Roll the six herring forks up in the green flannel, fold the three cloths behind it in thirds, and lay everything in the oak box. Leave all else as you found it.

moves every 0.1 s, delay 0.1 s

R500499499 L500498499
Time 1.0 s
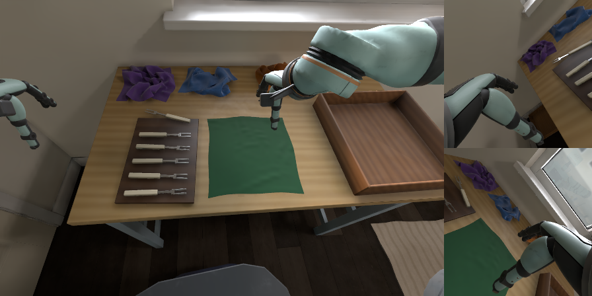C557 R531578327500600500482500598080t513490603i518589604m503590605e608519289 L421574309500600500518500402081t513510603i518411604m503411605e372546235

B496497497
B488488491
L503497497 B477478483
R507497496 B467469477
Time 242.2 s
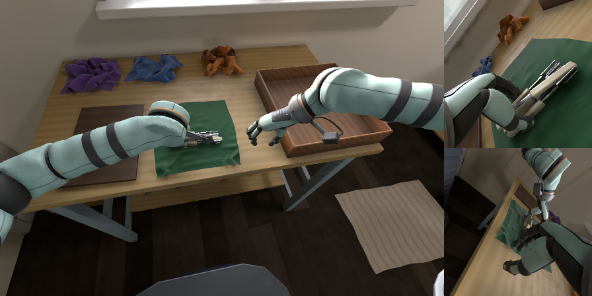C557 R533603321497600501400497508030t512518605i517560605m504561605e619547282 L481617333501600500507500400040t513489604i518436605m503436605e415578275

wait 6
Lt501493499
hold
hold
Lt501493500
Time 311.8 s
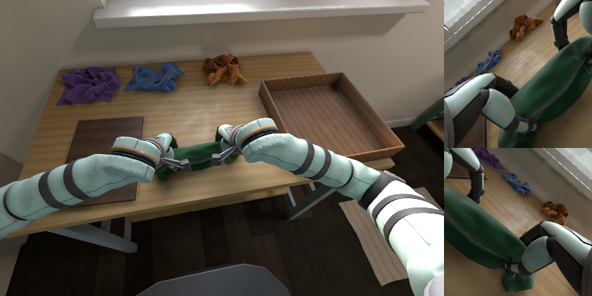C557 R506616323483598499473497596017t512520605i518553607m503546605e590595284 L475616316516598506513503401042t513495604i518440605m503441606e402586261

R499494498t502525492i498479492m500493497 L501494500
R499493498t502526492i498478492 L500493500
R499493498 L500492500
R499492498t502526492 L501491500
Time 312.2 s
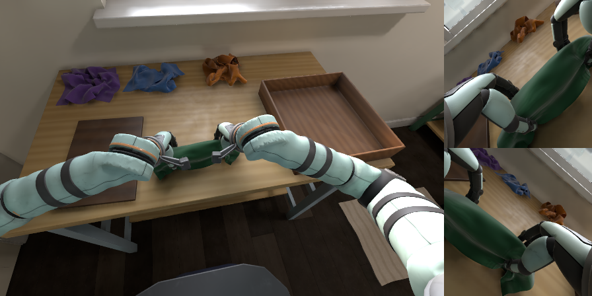C557 R506614323483598499474496596014t513520605i523551607m503544604e590594285 L475614316517598506513503401043t513496604i517440605m503441606e402586262

R499491498 L502491499
R499491498 L502490499
R499491498 L501490499
R498492498t501527491m501496498 L501491499
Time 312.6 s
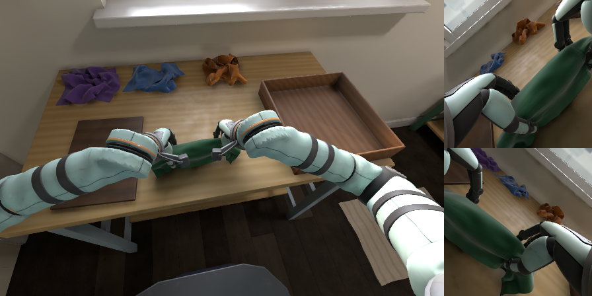C557 R506611323482598499474497597012t514520605i525547606m503542603e589593286 L475611316516598506513504401047t513498604i517438606m503439606e402584263

R499493498 L502493499
hold
L501497500
hold
R498498498
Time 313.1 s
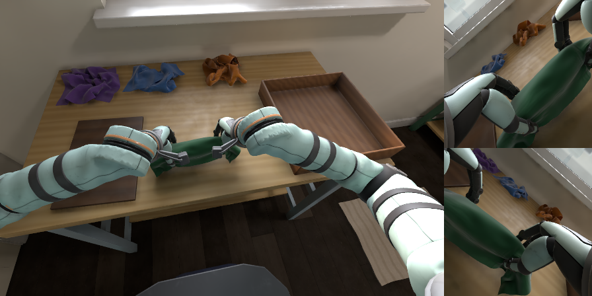C557 R506609323483598499474497597011t514520605i525547606m504541603e589592287 L475609316516598506513504401047t513498604i517438606m503439606e402583264

hold
hold
hold
hold
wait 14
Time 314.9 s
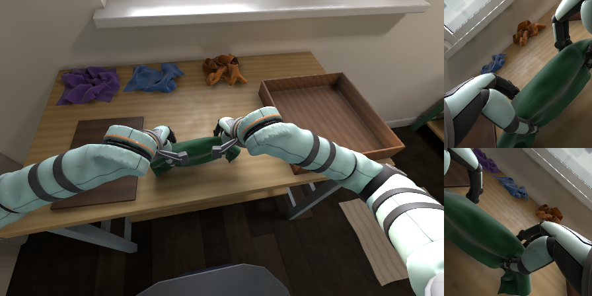C557 R506609323483598499474497597011t514520605i525547606m504540603e589592287 L475609317516598506513504401047t513498604i517438606m503439606e402583264

hold
hold
hold
hold
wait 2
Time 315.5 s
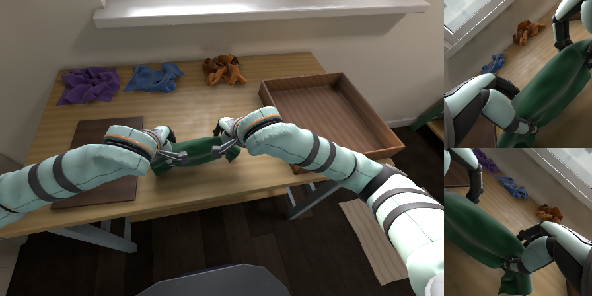C557 R506609323483598499474497597011t514520605i525547606m504540603e589592287 L475609317516598506513504401047t513498604i517438606m503439606e402583264

hold
hold
hold
hold
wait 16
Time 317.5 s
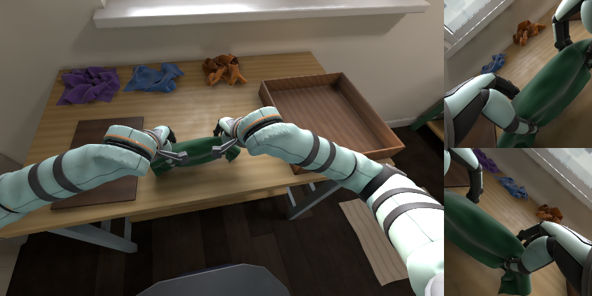C557 R506609323483598499474497597010t514520605i525548606m504540602e589592287 L475609317516598506513504401047t513498604i517438606m503439606e402583264

hold
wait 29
L502497499
R499495498 L502494499
R498490499 L501490500
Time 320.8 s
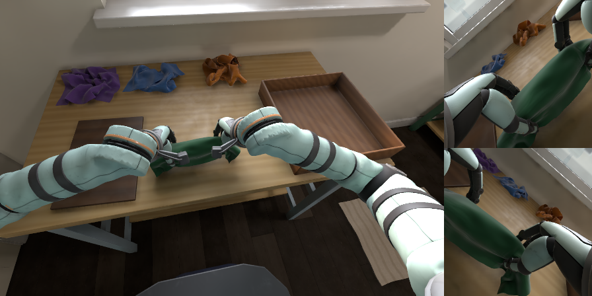C557 R506609323483598499474497597010t514520605i525547606m504539602e589592287 L475609316516598506513504401047t513498604i517438606m503439606e402583264

R498486501 L501486502
R498484502 L501484503
R498483503 L500483505
R497484505 L500484506
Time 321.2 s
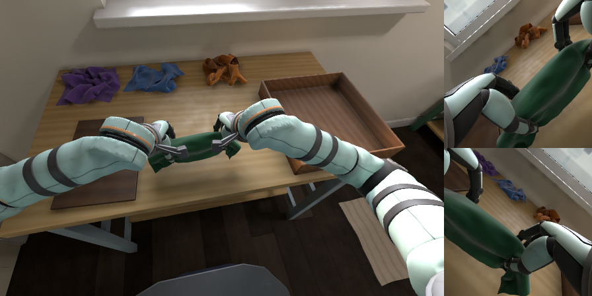C557 R506604324483598499474497597010t514520605i525547606m504539602e588590289 L474605317516598506513504401047t513498604i517438606m503439606e402581266

R497486506 L500485507
R497486507501499501500 L500486509
R497487510 L499487511502500500500
R496488512502499501500 L499488513
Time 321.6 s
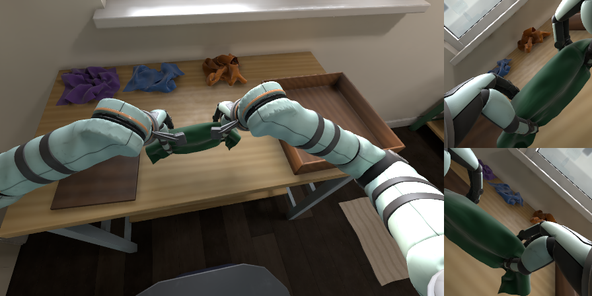C557 R506599328482598499474496597010t514521605i525547606m504539602e587586293 L474599321516598506513504401047t513498604i517438606m503439606e403577268

R495489514503499501500 L498488515503501500500
R495489516504499501500 L498488518504501500500
R495490518505499501500 L497490520504500500500
R495491519505499501500 L497491520505500501500
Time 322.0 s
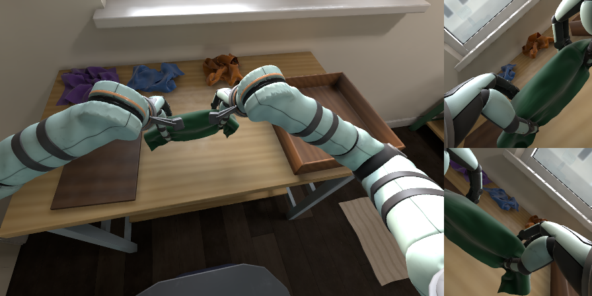C557 R504595335481598503474492596010t514521605i525548606m504539602e585584295 L473595328516598510513508401047t513498604i517438606m503439606e403575270

R495493517504499501500 L498492518
R496495512503499501500 L499494513503500500500
R498497505 L500496507
hold
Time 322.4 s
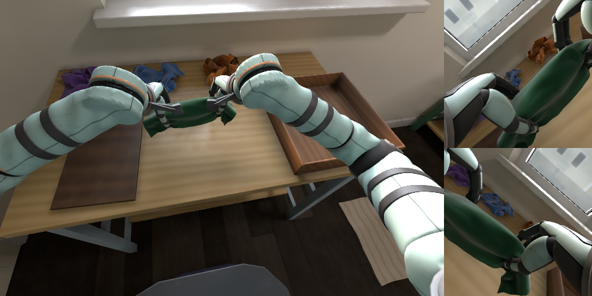C557 R503592343480598508475487596009t514521605i525548606m504539602e583583296 L471593336515598515513513402047t513498604i517438606m503439606e405574271

L501497499
hold
hold
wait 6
B500497500
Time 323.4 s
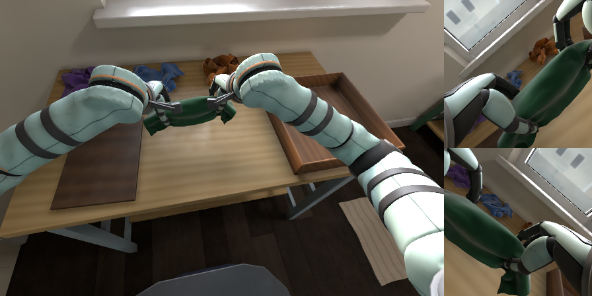C557 R503592343480598509475486596009t514521605i525548606m504538602e583583296 L471593336515598515513514402047t513498604i517438606m503439606e405574271

B500490500
R500498499 B500481500
B500471500
B500462500
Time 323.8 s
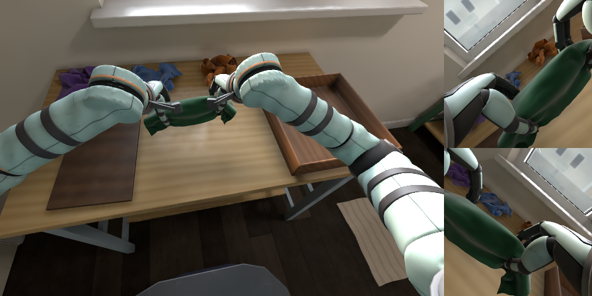C557 R503592343480598509475486596009t514521605i525548606m504538602e585583297 L471593337516598516513514402047t513498604i517438606m503439606e406574271

B500454500
B500447500
B500441500
B500437500
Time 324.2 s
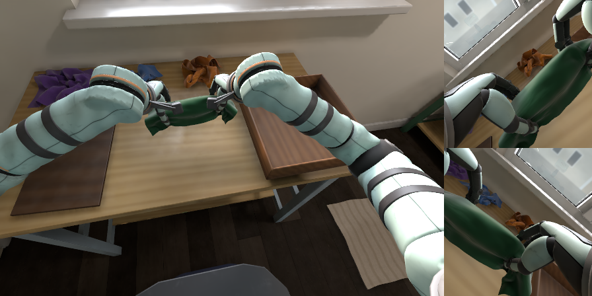C557 R503592343480598509475486596009t514521605i525548606m504538602e584583296 L471593337515598515513514402047t513498604i517438606m503439606e405574271

B500435500
B500433500
B500433500
B500434500
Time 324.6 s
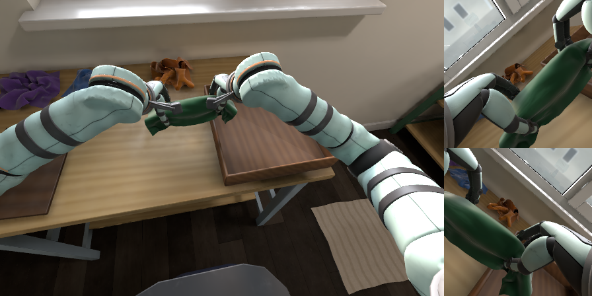C557 R503592343480598509475486596009t514521605i525548606m504538602e583583296 L471593337515598515513514402047t513498604i517438606m503439606e405574271

B500436500
B500441500
B500446500
B500453500
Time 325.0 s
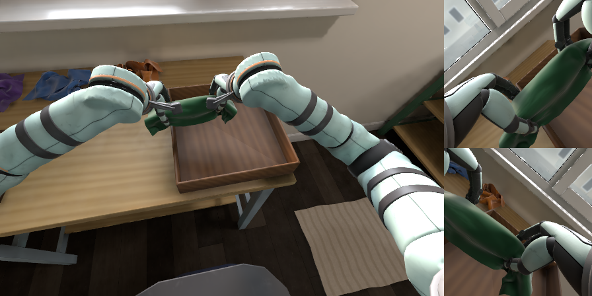C557 R502592343480598509475486596009t514521605i525548606m504538602e582583296 L471593336515598515513514402047t513498604i517438606m503439606e404574271

B500461500
B500470500
B500479500
B500488500
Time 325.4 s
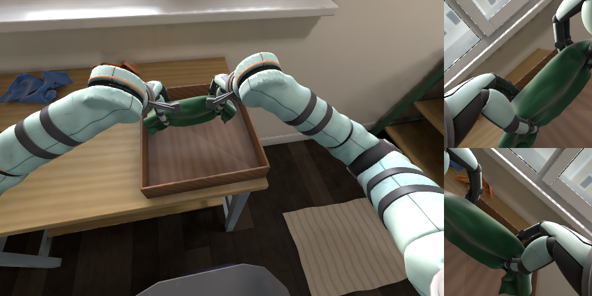C557 R502592343480598509475486596009t514521605i525548606m504538602e581583296 L470593336515598515513514402047t513498604i517438606m503439606e403574271

hold
hold
hold
hold
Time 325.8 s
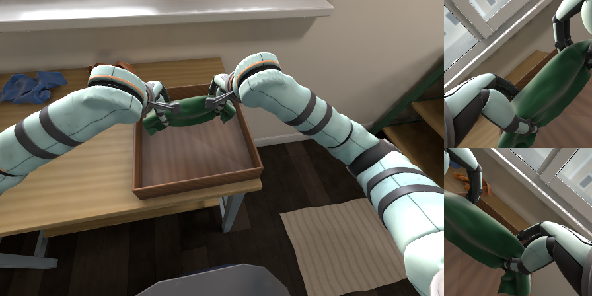C557 R502592343480598509475486596009t514521605i525548606m504538602e582583296 L471593336515598515513514402047t513498604i517438606m503439606e404574271

hold
hold
hold
hold
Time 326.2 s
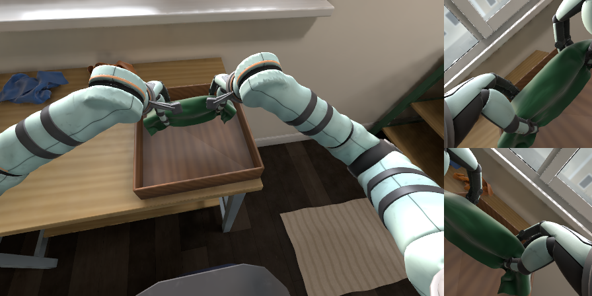C557 R502592343480598509475486596009t514521605i525548606m504538602e583583296 L471593336515598515513514402047t513498604i517438606m503439606e404574271

hold
hold
hold
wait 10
R498499503501499501500 L501498504502501500500
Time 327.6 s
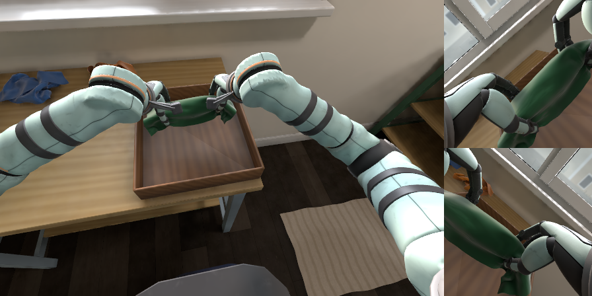C557 R503592343480598509475486596009t514521605i525548606m504538602e583583296 L471593337515598515513514402047t513498604i517438606m503439606e405574271

R497500510503499501500 L500499511503501500500
R496502516504499501500 L499502517504500500500
R495504520505499501500 L498503521505500501500
R495505520506499502500 L498504521506500501500
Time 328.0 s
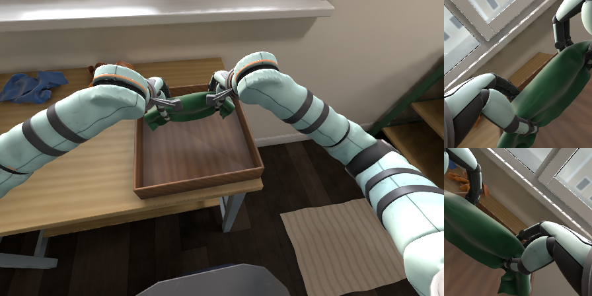C557 R502593349479597513475482595009t514521605i525548606m504538602e582583296 L470594343514597520513518403047t513498604i517438606m503439606e406575271

R495505519506499502500 L498504520506500500500
R496506516505499501500 L499505518505501500500
R496507514505498501500 L499506515505501500500
R496508513505498501500 L499507514505500500500
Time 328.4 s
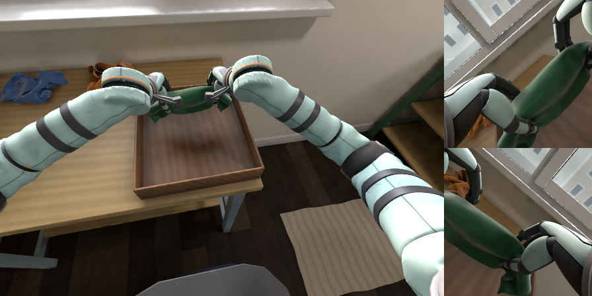C557 R500597358477595520475475594009t514521605i525548606m504538602e580584296 L469597351513595527512525404047t513498604i517438606m503439606e407576272

R496509511505499501500 L500508513505500500500
R497512510505499502500 L500510511505501501500
R497513509505499502500 L500512510505501501500
R497513508504499501500 L500512509504500500500
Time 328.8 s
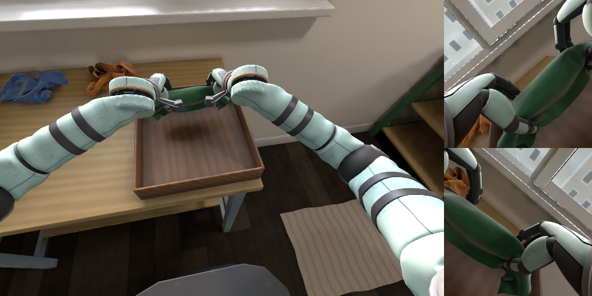C557 R499602364475593526476468591009t514521605i525548606m504538602e579587295 L468602357512593534512532406047t513498604i517438606m503439606e409578271

R497513506503499500500 L501512507503500500500
R498511502502499500500 L501510503
R498509499 L501508500
R498507498 L502507499501500500500
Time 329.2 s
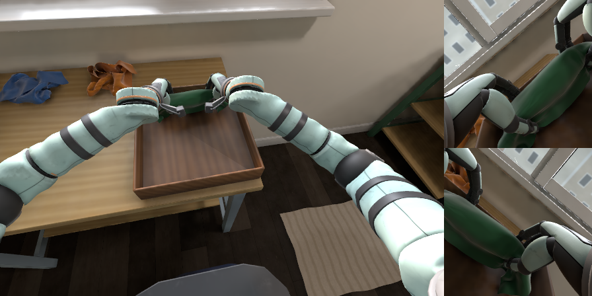C557 R499607367474592529476465590009t514521605i525548606m504538602e578589294 L467607360512592537512535407047t513498604i517438606m503439606e411581271

R498506497 L502506499e502501500
R498505497 L502504498e501499501
R498503497 L502501498
R499501497
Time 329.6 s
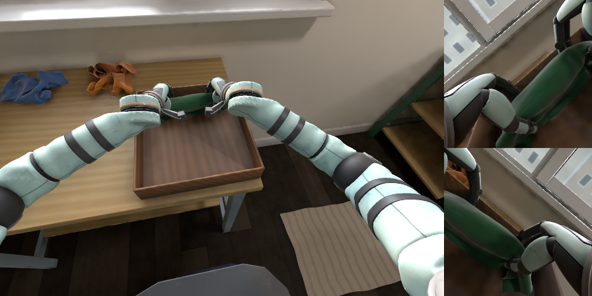C557 R499611367474592529476464590009t513521605i525548606m504538602e578590293 L467611360512592537512536408047t513498604i517438606m503439606e411582270

L502498499
hold
hold
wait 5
R498499497 L502498499500501499500
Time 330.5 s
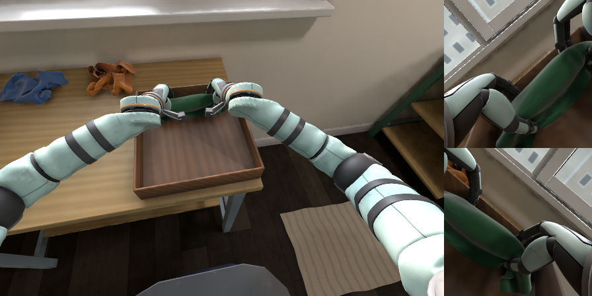C557 R499611367474592529476464590009t513521605i525548606m504538602e578591292 L467611360512592537512536407047t513498604i517438606m503439606e411582270

R498501496499499500500 L502499497499501499500
R499502494498499499500 L502500496498500499500
R499502494497499499500 L502500495497500499500
R499501494497499499500 L502500495497501500500
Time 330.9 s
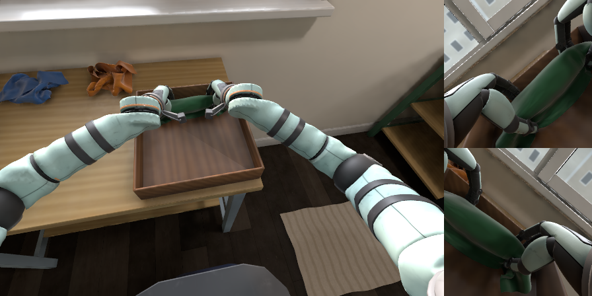C557 R499612366475593527476466591009t513521605i525548606m504538602e578591292 L468612359513593535513534407047t513498604i517438606m503439606e411583270

R499501494497499499500 L502500496497501500500
R499501494497499499500 L502500495497500499500
R499501493497499499500 L503500495497500499500
R499500493497499499500 L503500495497500499500
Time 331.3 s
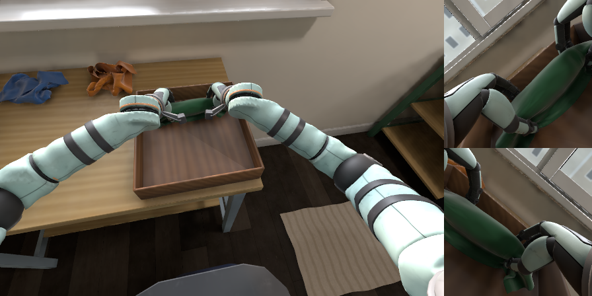C557 R500613364476594523476471593009t513521605i525548606m504538602e578591292 L468613357513594531513529405047t513498604i517438606m503439606e410583270

R499500493497499499500 L502500494496500500500
R499500493497499499500 L502500494496501500500
R499501494496498499500 L502500495496501499500
R499501494496498499500 L502501495497500499500
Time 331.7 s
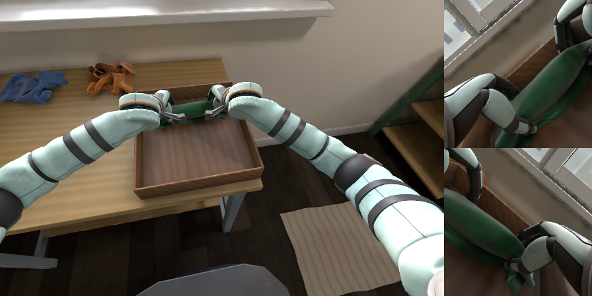C557 R500614362477596519475476594009t513521605i525548606m504538602e578591292 L468614355513596526512524404047t513498604i517438606m503439606e410582270

R499500495 L502501496498500499500
R500498499500500500500 L500498499500500500500
R499498499500500500500 L501498500500500500500
hold
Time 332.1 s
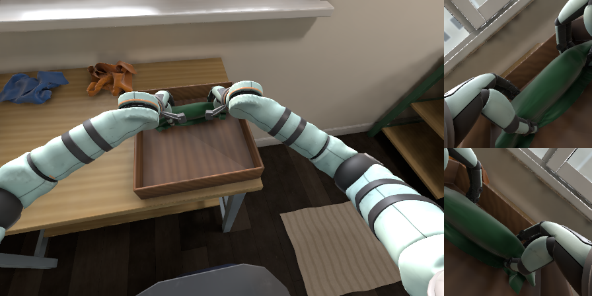C557 R500615361477596516476478595009t514521605i525548606m504538602e578591292 L468614354514596524513522403047t513498604i518438606m503439606e410582270

hold
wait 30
R498498498
R498497498500498500500 L502497499
R498495498501498500500 L502495500
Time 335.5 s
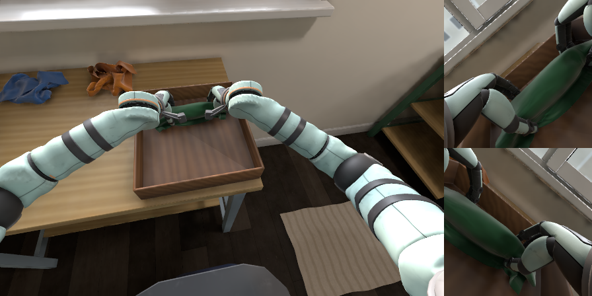C557 R500615361477596516475479595009t513521605i525548606m504538602e578591292 L468614354514596523513522403047t513498604i518438606m503439606e410582270

R498494499502499500500 L502494500502501500500
R498493499503499501500 L502492500504501500500
R498493499504499501500 L501492501504500500500
R498493499504499501500 L501492501504500500500
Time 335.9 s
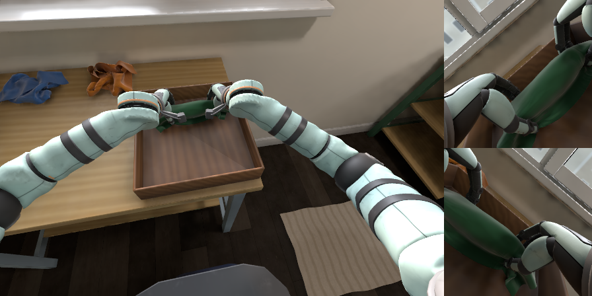C557 R500613361477595519475475594009t513521605i525548606m504538602e579591292 L468612354514595526513525404047t513498604i517438606m503439606e410582270

R498493500505499501500 L502493501505501500500
R498493500505499501500 L502493501505501501500
R498494500505499501500 L501493501505500501500
R498494500506499502500 L501493502506500500500
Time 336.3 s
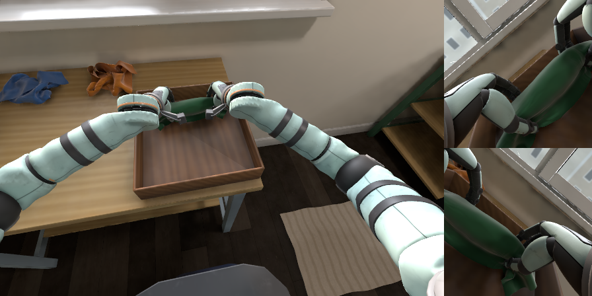C557 R500610362475594525476469592009t513521605i525548606m504538602e579591292 L468610355512594533512531406047t513498604i517438606m503439606e410583269

R498494500507498502500 L501493502507500500500
R498494500507498501500 L501493502507500501500
R498495501507499501500 L502494502507501501500
R498495501507499502500 L501494502507501500500
